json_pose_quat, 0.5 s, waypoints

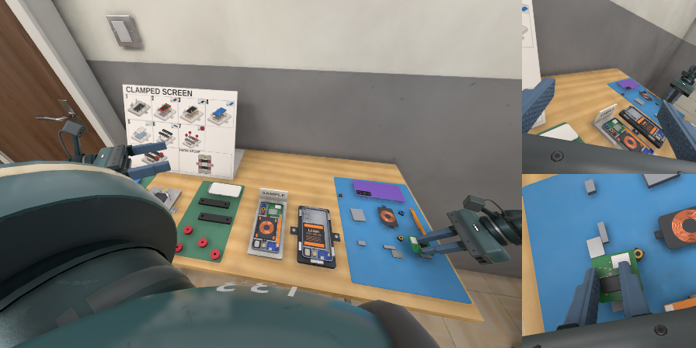R 520 -193 52, -19 55 -81, 94 33 0, 22. L 258 431 250, 87 -49 -7, -48 -86 17, 110. Base. Camera 98 45 513, 61 40 -68, 55 -84 0
{"right": {"position": [0.520, -0.193, 0.052], "rotation": [0.249, -0.552, -0.776, -0.175], "gripper": 0.022}, "left": {"position": [0.258, 0.431, 0.250], "rotation": [0.229, 0.720, -0.126, 0.643], "gripper": 0.110}, "base": [0.000, 0.000, 0.000]}

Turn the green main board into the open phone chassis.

{"right": {"position": [0.503, -0.087, 0.053], "rotation": [0.187, -0.750, -0.587, -0.241], "gripper": 0.019}}
